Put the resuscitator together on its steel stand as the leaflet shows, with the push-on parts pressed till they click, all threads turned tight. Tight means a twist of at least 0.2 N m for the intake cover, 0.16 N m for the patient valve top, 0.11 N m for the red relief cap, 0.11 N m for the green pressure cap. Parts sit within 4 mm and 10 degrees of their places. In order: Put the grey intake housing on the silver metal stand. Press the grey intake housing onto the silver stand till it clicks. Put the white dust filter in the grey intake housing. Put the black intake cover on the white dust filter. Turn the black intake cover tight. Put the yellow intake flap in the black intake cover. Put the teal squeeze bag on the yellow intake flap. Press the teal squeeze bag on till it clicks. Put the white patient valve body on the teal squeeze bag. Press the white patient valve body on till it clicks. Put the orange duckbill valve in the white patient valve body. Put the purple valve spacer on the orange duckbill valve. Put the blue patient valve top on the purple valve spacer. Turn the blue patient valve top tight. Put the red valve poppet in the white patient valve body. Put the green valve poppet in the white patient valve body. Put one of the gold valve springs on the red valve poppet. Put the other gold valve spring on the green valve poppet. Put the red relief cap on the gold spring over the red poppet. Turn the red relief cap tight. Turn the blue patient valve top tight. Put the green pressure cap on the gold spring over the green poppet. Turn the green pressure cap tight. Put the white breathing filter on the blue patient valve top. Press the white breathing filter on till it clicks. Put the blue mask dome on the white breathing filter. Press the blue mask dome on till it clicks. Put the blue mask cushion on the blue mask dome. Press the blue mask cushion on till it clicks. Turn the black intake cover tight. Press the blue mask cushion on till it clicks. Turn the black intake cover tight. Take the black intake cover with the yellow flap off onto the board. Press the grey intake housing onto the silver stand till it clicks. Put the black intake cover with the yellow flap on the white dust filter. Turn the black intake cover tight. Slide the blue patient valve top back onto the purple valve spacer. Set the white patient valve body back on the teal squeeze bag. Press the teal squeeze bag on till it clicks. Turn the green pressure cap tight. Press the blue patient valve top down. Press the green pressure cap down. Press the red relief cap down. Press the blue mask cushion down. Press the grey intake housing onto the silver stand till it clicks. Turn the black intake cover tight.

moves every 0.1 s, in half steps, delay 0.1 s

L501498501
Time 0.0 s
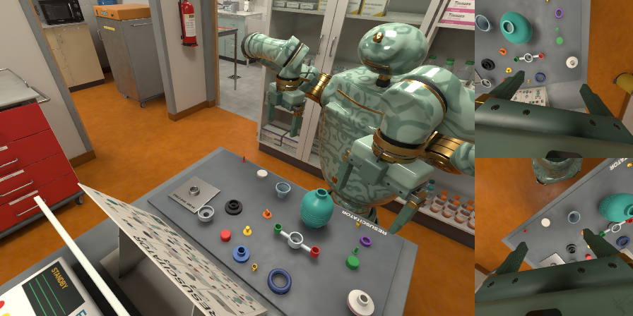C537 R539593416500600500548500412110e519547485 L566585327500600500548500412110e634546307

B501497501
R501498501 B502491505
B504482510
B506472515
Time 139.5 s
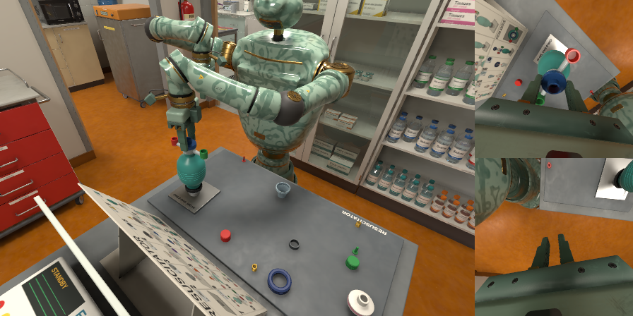C537 R473589465500600499467499406018e423540517 L468597398500600500525500597046e536566394

L500500500500500500508
hold
hold
L501498501500492500500
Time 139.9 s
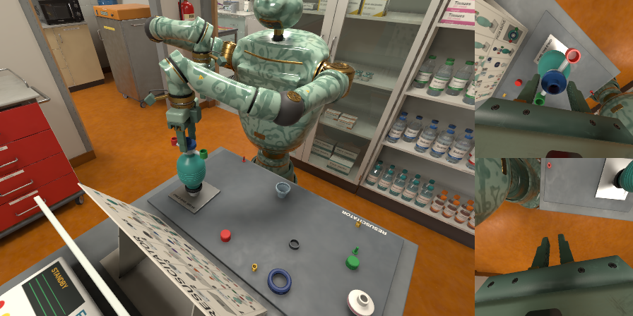C537 R473589465500600499467499406018e423540517 L468597397500600500525500597054e536566395

L501498501500456500500
L503500500500416500500
L503498500499396501500
L501498501499392501500
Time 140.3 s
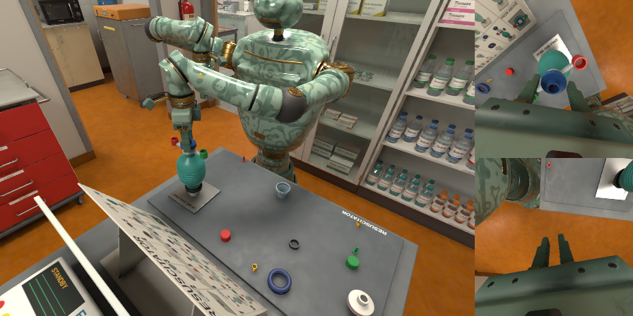C537 R473589465500600499467499406018e423540517 L468597398500600500475501597054e538562394

L500498500499390501500
L500498500500390500500
L501498501501390501500
L501498501499390501500
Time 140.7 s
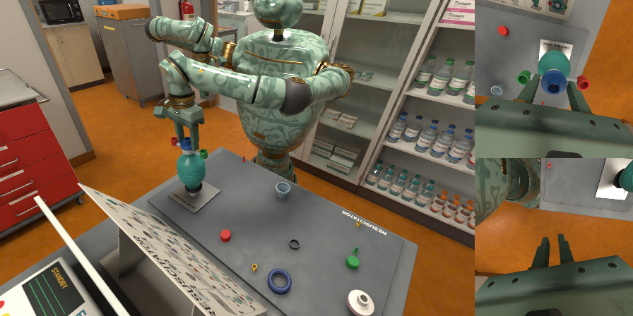C537 R473589465500600499467499406018e423540517 L468597398500600500414500551054e539555393

L501498501499390501500
L500498500500390500500
L500498500500390500500
L500498500500392500500
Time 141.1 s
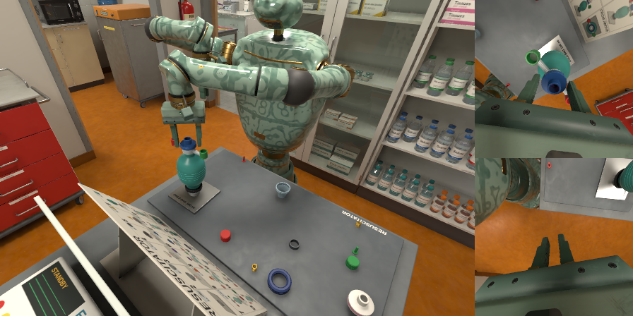C537 R473589465500600499467499406018e423540517 L468598397500600499404500474054e540549394

L501498501499392501500
L501498501499390501500e505468509
L501498501501392501500
L501498501501390501500
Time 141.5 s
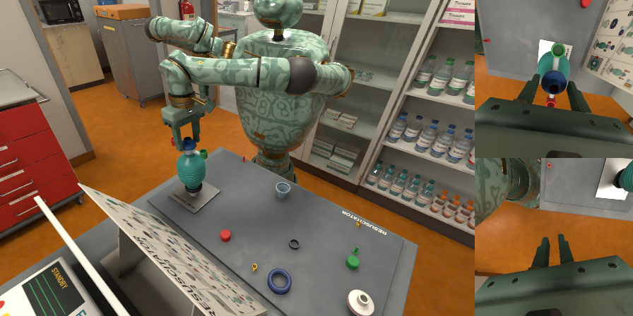C537 R473589465500600499467499406018e423540517 L468597397500600500451500413054e540543396

L501500501500390500500
L500500500500390500500e497486508
L500498500500390500500e498494504
L503498500500390500500e504500499
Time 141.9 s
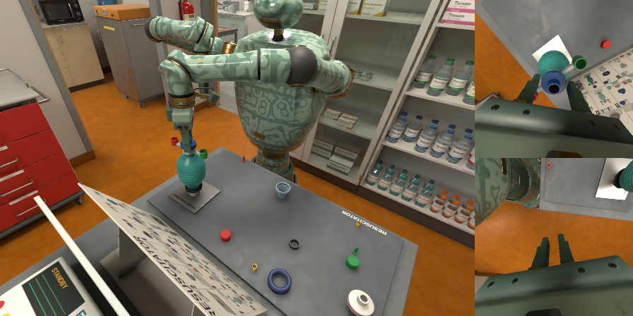C537 R473589465500600499467499406018e423540517 L468598397500600500528500404054e540539398

L503498500500392500500e503498500
L501500501500398500500e500500500
L499498501499434501500
hold
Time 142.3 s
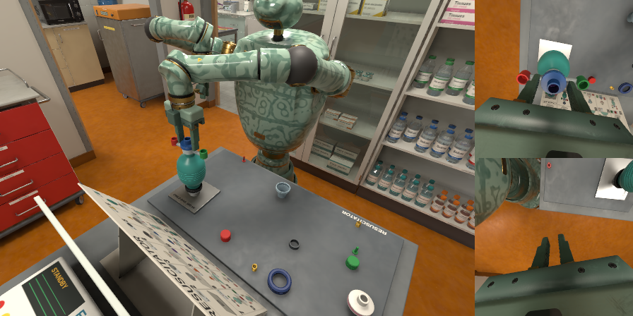C537 R473589465499600499467499406018e423539517 L468597397500600500582500442054e540539398

hold
hold
hold
L501498501500500500500
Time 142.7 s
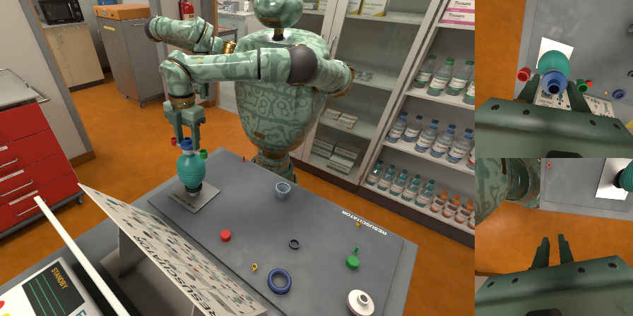C537 R473589465500600499467499406018e423540517 L468598397500600499582500443054e540539398

hold
hold
L501498499500500500497
L503496500500500500496
L501496501
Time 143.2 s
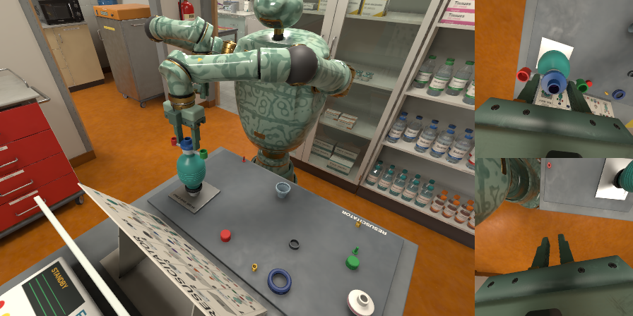C537 R473589465500600499467499406018e423540517 L468598397500600499582500443050e541539398

L501498501500500500497
hold
L500500500500500500497
hold
hold
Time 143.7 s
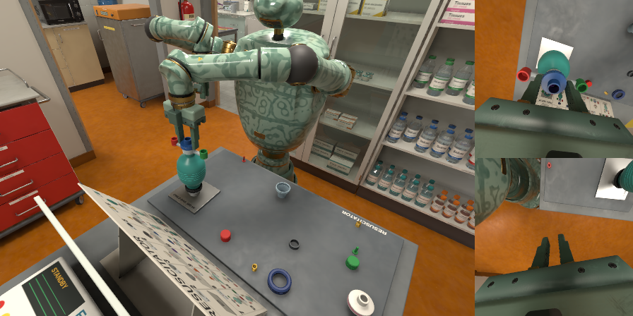C537 R473589465500600499467499406018e423540517 L468597397500600500582500443046e540539398

L501500501500528500496
L501500501500556500509
L500500500500582500500
L500500500501596499500
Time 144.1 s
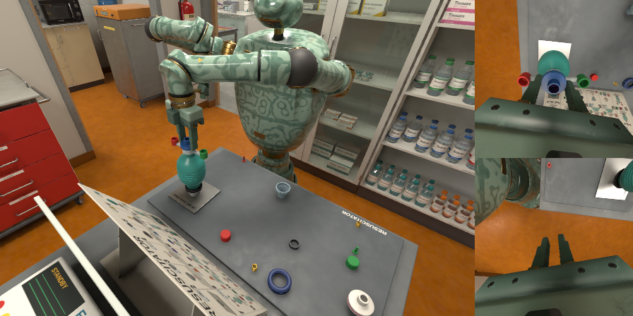C537 R473589465500600499467499406018e423540517 L468597397500600499558500419046e541542396

L501500501501602499500
L501500501500604500500
L500500500500604500500
L500500500500604500500
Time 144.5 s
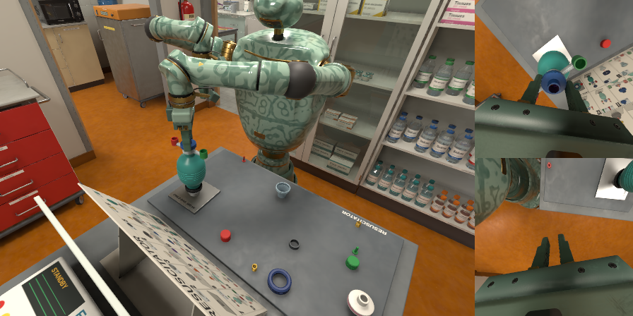C537 R473589465500600499467499406018e423540517 L468597397500600500488500401046e540548394

L501500501500604500500
L501500501500602500500
L501500501501602499500
L501500501501604499500
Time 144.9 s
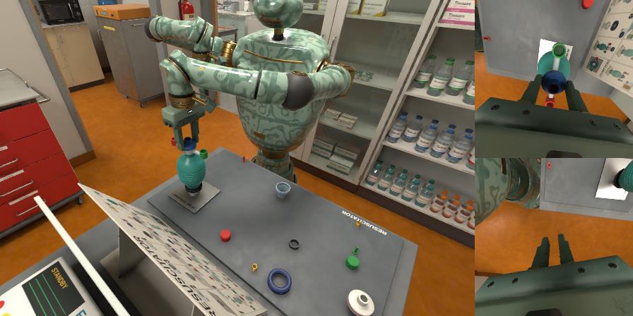C537 R473589465500600499467499406018e423540517 L468597397500600500423500436046e539554393

L501500501500604500500
L501500501500604500500
L501500501500604500500
L501500501500604500500
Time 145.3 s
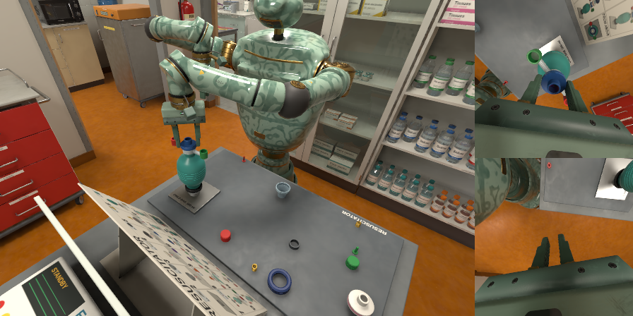C537 R473589465500600499467499406018e423540517 L468597397500600500400500506046e538560393

L501500501500604500500
L501500501500596500500
L501500501500560500500
L501500501499524499500
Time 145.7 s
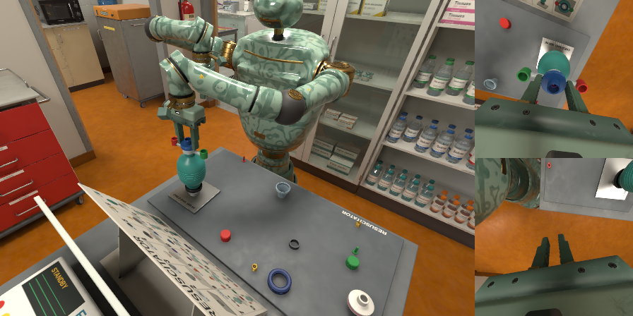C537 R473589465500600499467499406018e423540517 L468597397500600500423500563046e537565394

hold
hold
L501500501500536500507
L501500501501570499500e500504500
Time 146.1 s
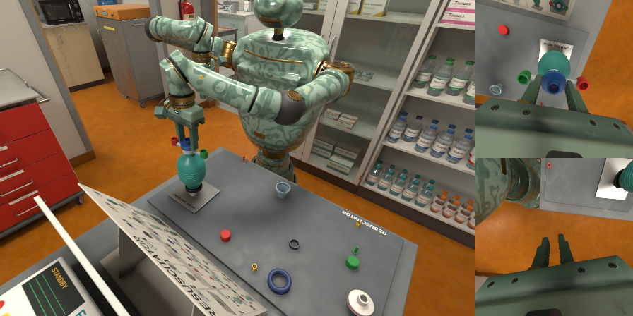C537 R473589465500600499467499406018e423540517 L468597397500600499430500571046e537566395

L501500501501578499500e499496499
L501500501500564500500
L503500500500554500500e501502499
L501500501500544500500e501496499
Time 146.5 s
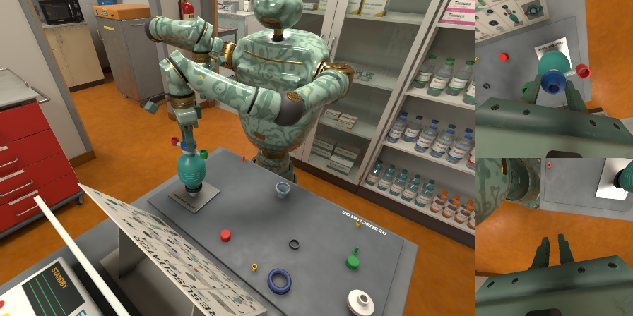C537 R473589465500600499467499406018e423540517 L468597398500600499472501596046e537566394

L501500501501528499500
hold
hold
hold
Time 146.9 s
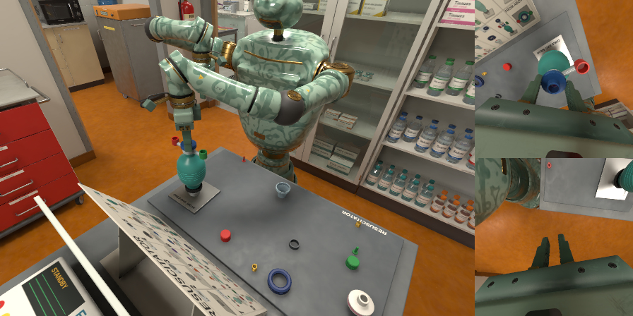C537 R473589465500600499467499406018e423540517 L468597398500600500483500599046e537565394

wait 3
L501500501500506500500
L503500500500512500500
L503500500500512500500
hold
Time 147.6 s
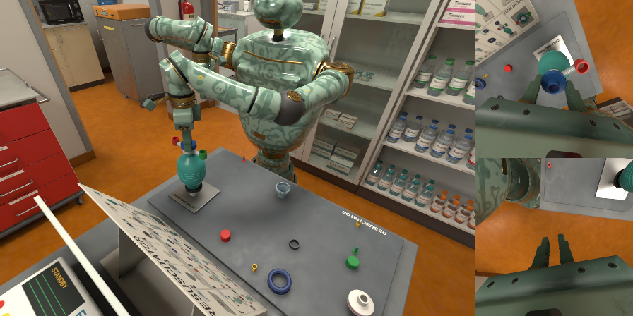C537 R473589465500600499467499406018e423540517 L468597397500600500488500599046e537566394

hold
hold
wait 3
L500500500500500500510
L500500500500500500508
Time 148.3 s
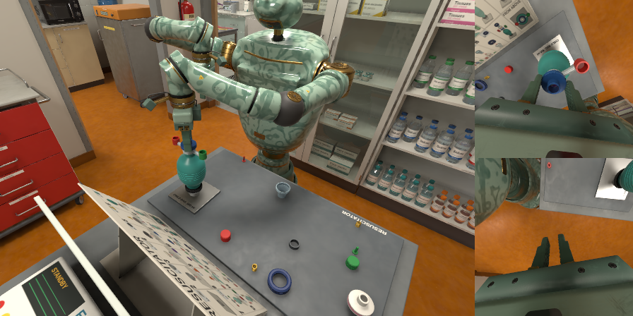C537 R473589465500600499467499406018e423540517 L468597397500600500489500599046e537566394

L501500501
hold
R506504497
R514512495
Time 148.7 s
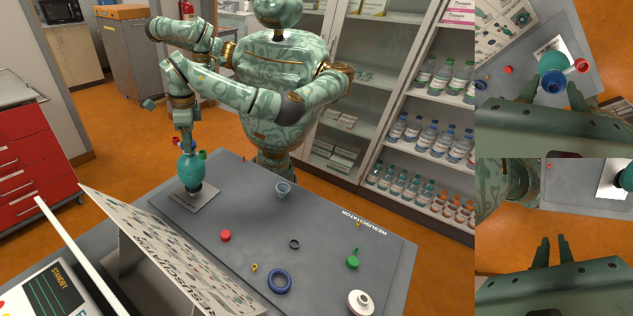C537 R473589465500600499467499406018e423540516 L468598398500600500489500599054e537566394

R527528488 L500490500
R540548478 L500474500
R553566472 L513458496500496500500
R560576468 L534450484500488500500
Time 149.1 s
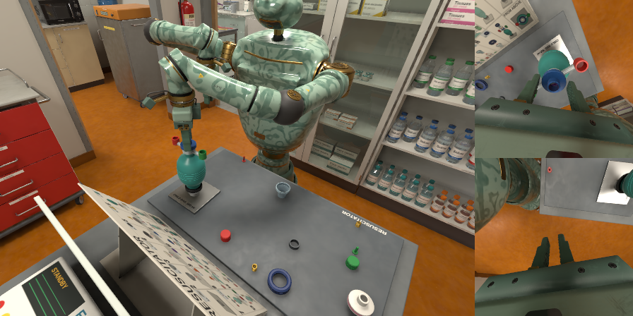C537 R480597461499600500467500406018e425544505 L468594398500600500489500599054e537562394

R565582466 L560466471500478500500
R566584465 L582500461500472500500
R566582465 L596528456500468500500
R563582465 L600536455501466501500
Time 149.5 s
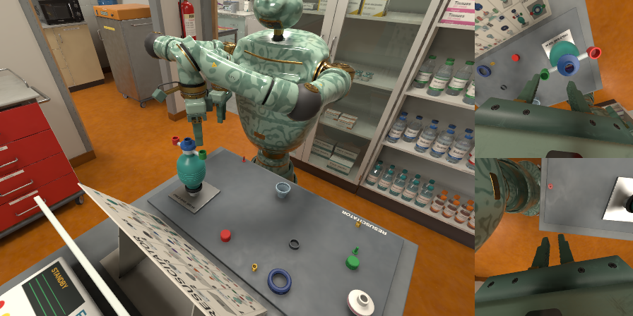C537 R493614454499600500467500406018e431553487 L481591391500600499473501596054e552560384

R565584466 L602536453500464500500
R563580468 L602536453501466499500
R557574470 L602538453501466499500
R546562473 L602536453501466499500
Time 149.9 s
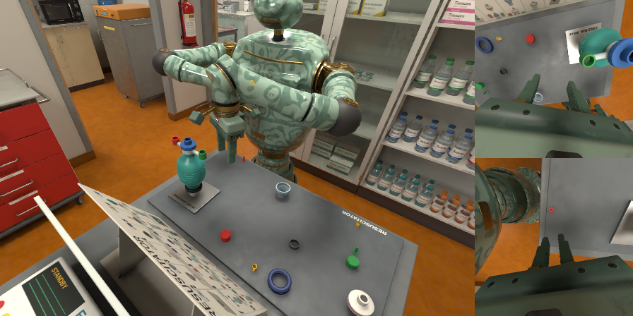C537 R506631447500600500467500405018e441565473 L502598381499600500450500587054e574565376

R532548481 L602536456501466499500
R517536492 L600536455500466500500
R507524499 L600536455500466500500
L600534455499466499500
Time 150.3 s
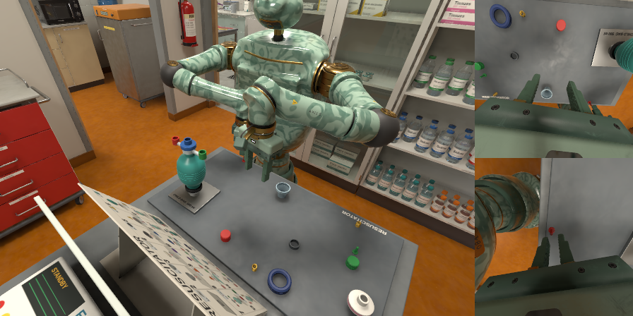C537 R512641444500600500467500405018e446570469 L522606371499600500431499572054e596569375

L600534455500466497500
L599536456501466499500
L600536455500466500500
L600534455500466500500
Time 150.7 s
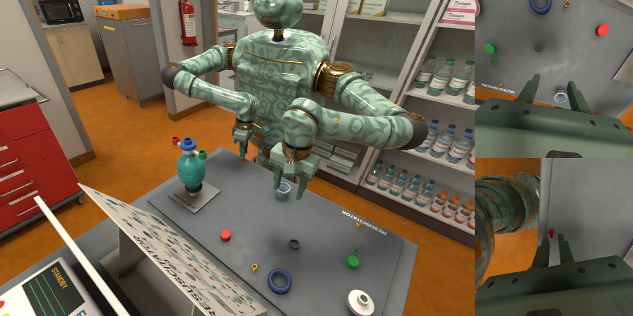C537 R512642444500600499467499405018e446570469 L543614361499600500415499552054e615572379

L597534455499468499500
L596534456499468499500
L586534463500472500500
L569534471500476500500
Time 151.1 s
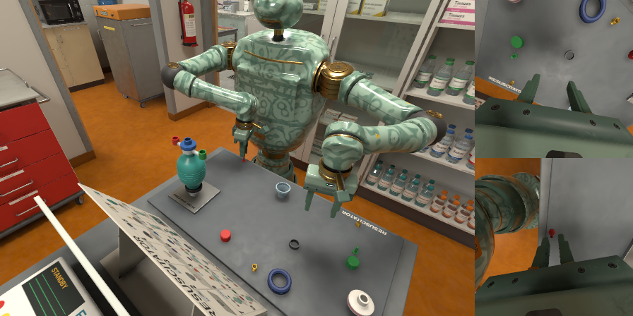C537 R512642444500600499467499405018e446570469 L563621351499600500405499531054e629573385

L546534479499480499500
L521530491499486499500
L507522499500492500500
L501510501500496500500
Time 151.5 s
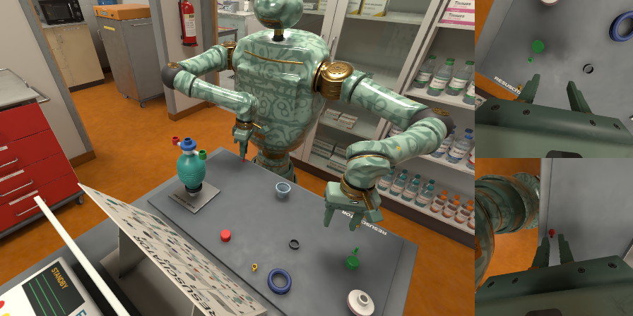C537 R512642444500600499467499405018e446570469 L571628347499600500402499519054e632573387

L500502500
hold
R500500500
hold
R501502501
R501510504500502500500
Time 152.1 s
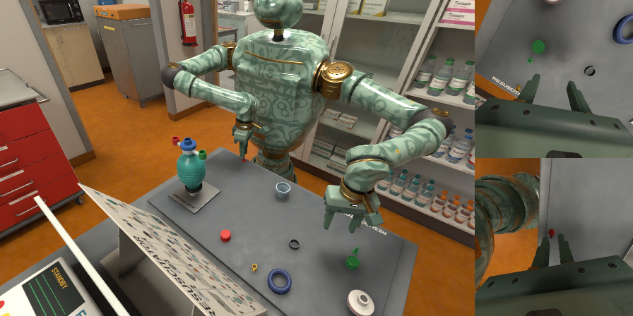C537 R512642444500600499467499405018e446570469 L571629347499600500402500518054e632573387

R504520507
R504522507
R501518504
R500510500
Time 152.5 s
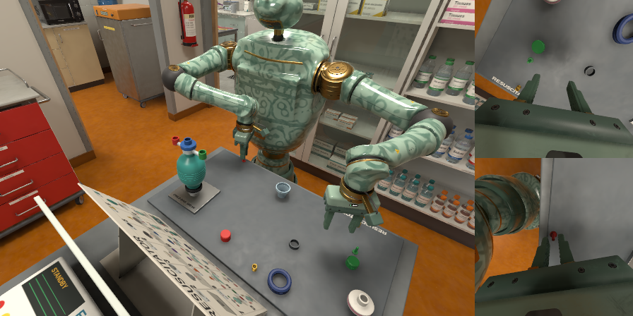C537 R512646445500600500467499406018e446573469 L571629347499600500402499518054e632573387

hold
hold
hold
R501498501500500500488
hold
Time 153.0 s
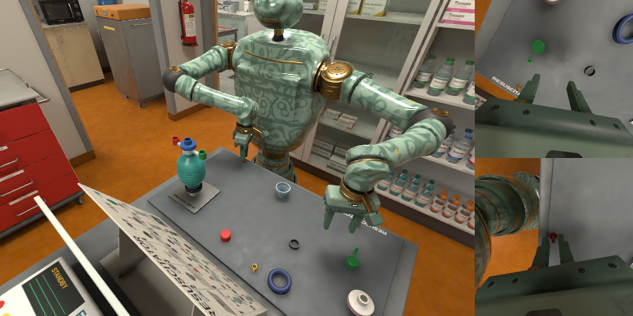C537 R512647445500600499467499406018e446574469 L571629347499600500402499518054e632573387

hold
R499500501
hold
hold
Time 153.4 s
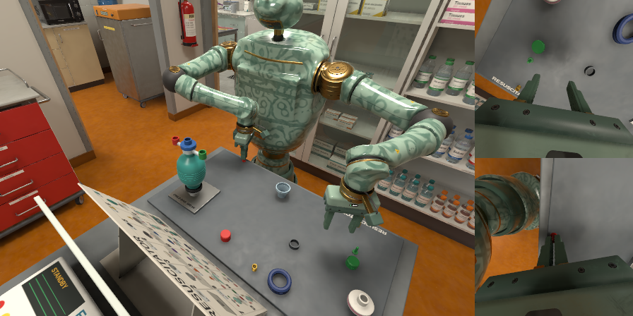C537 R512647445500600499467499406005e446573469 L571629347499600500402499518054e632573387

R500492500
R500476500
R493458496
R479442487
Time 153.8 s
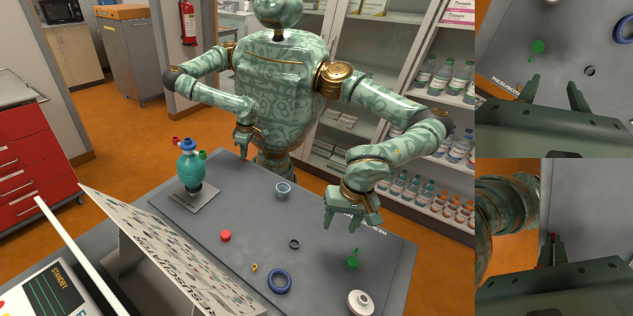C537 R512643445500600499467499406005e446570469 L571629347499600500402499518054e632573387

R462436475
R446432460
R436432453e472458529
R432432451
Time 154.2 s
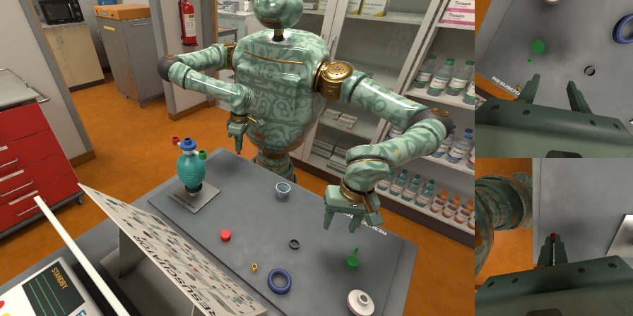C537 R503630438500600499466499406005e440561474 L571629347499600500402499518054e632573387

R433434453
R435434452
R435434452
R435434452500500500500
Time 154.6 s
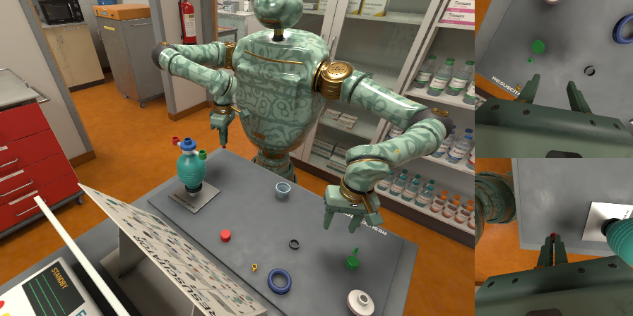C537 R489616428500600500466500406005e437552479 L571629347499600500402499518054e632573387

R433434453
R432432451
R435434452
R435434452
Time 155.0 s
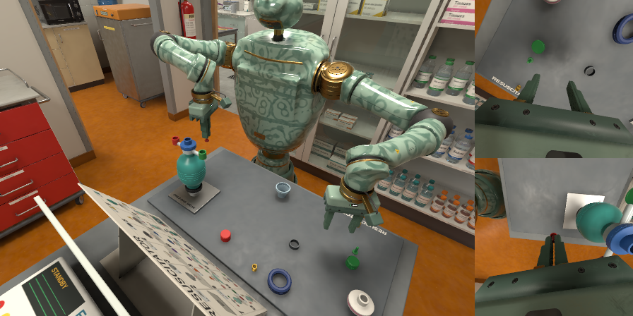C537 R474602418500600500466500406005e439543480 L571629347499600500402500518054e632573387

R436436453
R439438456
R445454459
R454478466497502500500
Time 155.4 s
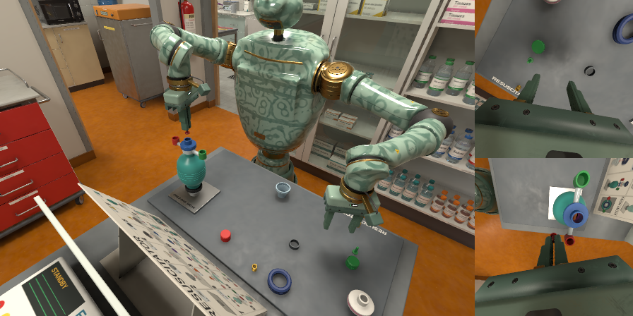C537 R461589408500600500466500406005e444537478 L571629347500600500402500518054e632573387

R469504479
R486518491
R497520497
hold
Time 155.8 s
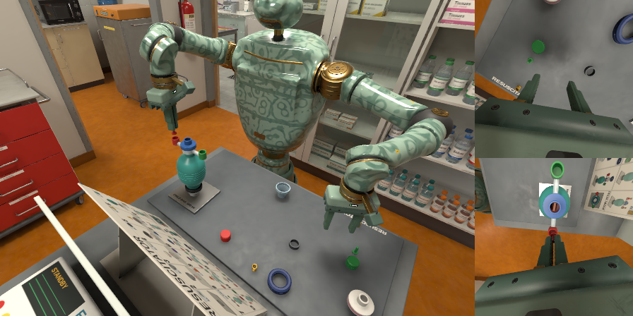C537 R455590404500600499465499406005e445539476 L571629347500600500402500518054e632573387

hold
hold
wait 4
R500504506501500501500
R503510509
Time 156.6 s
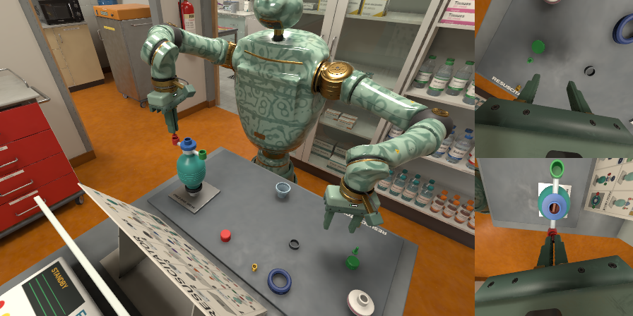C537 R456591404500600499465499406005e444540476 L571629347499600500402500518054e632573387

R501516507
R500522503
R499524501
R500522500
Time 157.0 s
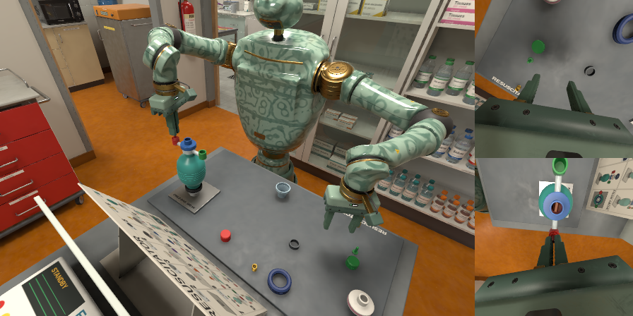C537 R456595405499600500465500406005e443542477 L571629347499600500402499518054e632573387

R501512501
hold
hold
hold
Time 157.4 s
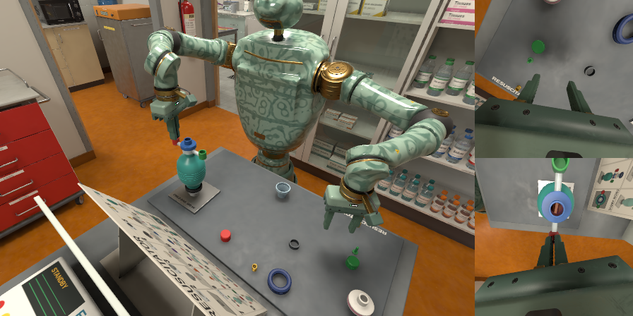C537 R456598405499600500465500406005e443543477 L571629347499600500402499518054e632573387

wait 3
R500500500500500500540 L500500503500500500464
R500500500500500500540
R501500501500500500540
R501498501500500500529 L500498500
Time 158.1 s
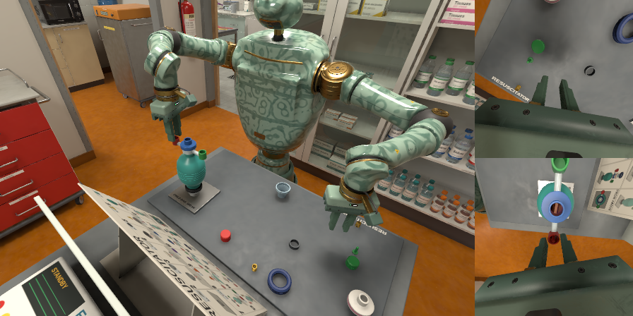C537 R456598405499600500465500406048e443543476 L571629347499600500402500518018e632573387

hold
hold
L507500499
L518504496
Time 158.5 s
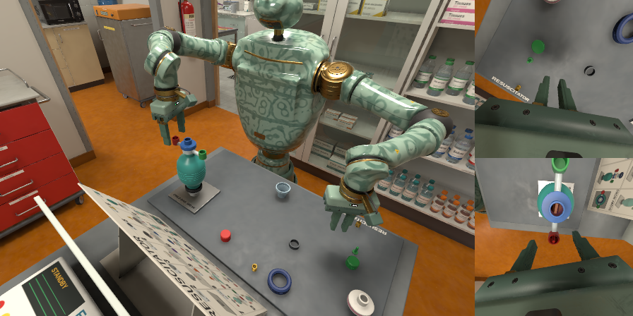C537 R456598405499600500465500406070e443543476 L571629347499600500402499518018e632573387

R497494506 L536514491
R490484510 L554526485
R474484522 L561532483
R454492541 L560534485
